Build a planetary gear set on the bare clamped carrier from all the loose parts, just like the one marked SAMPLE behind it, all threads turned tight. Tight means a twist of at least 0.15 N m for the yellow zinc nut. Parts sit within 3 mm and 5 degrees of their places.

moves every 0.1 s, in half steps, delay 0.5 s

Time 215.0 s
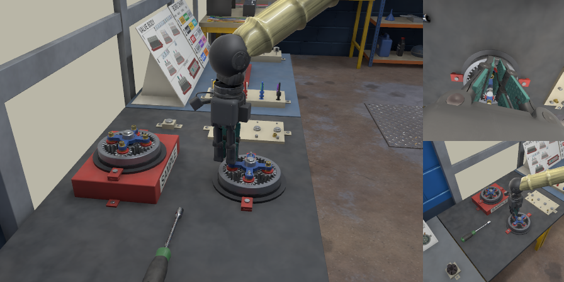C528 R509609439499600499544501590009e610500482

R515498496500614497500e490446452
R513498494499606498500e487448449
R508498497499566498500e491468466
R503498498e496488488
R502498499500504500500e499500498
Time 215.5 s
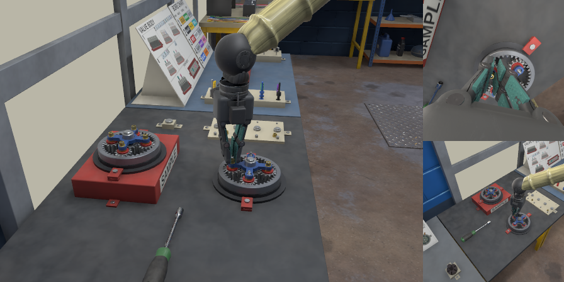C528 R512609441499600499600501509009e611489475

hold
hold
R499498498500498500510
R499498498500500500505
R499498498500500500500
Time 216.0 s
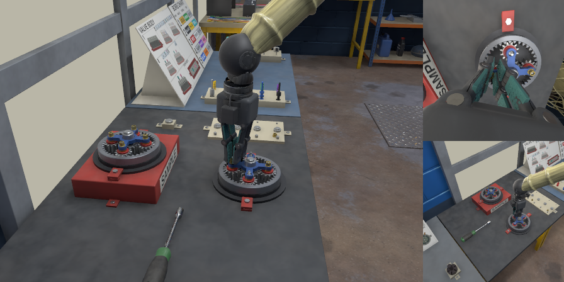C528 R514609441500600500587500450009e609479466

hold
R500500500500492500500
R496500501500452500500e506524523
R488500502502410499500e508546545
R485500504502390499500e507554551
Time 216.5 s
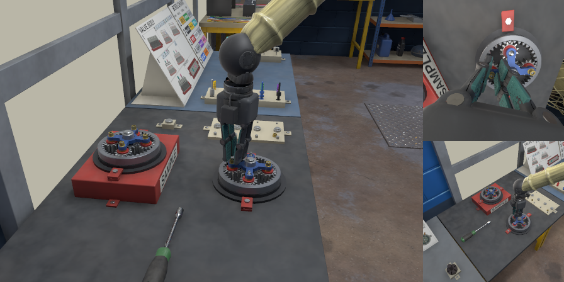C528 R514609441500600500586500450015e609479466

R486502501500386500500e505552545
R488500494500388500500e504550538
R488500492501390502500e500546533
R487500490501390502500e500542528
R491500489500392500500e497538522
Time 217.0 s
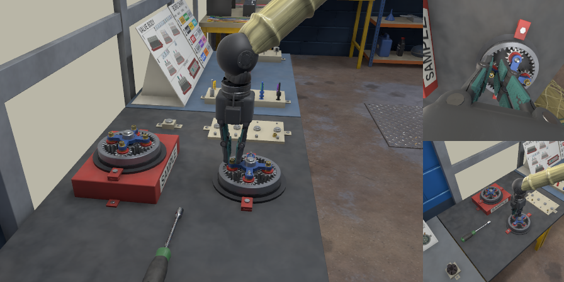C528 R512609441500600500600500492014e610484470

R494500487502392499500e499536521
R496498485501392502500e498534520
R499500486500392500500e499532518
R502500486500390500500e501530517
R503500485500390500500e502530516
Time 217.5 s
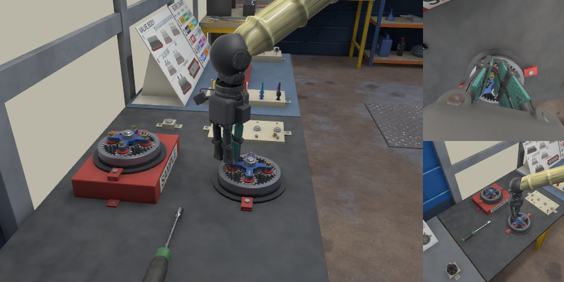C528 R509609440500600500558500582014e610497480

R507500487501392502500e505528516
R511502489501392502500e508528517
R513500490502390499500e508526517
R512500493502392499500e511526517
R512500496500394500500e512526516
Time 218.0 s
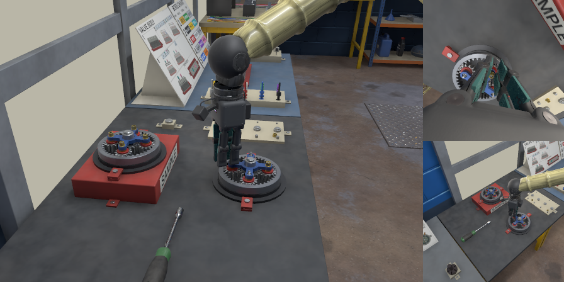C528 R509609436500600500461500592014e610506485

R514500499500394500500e515524516
R511500501500410500500e513520513
R506498501500452500500e508508507
R502500499500486500485
hold
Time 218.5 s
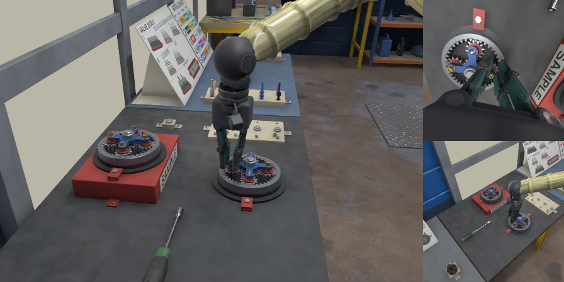C528 R511609434500600500401500516014e612513490

hold
hold
R499500498500516500500
R493500498500556500500e491490492
R489500499500590500500
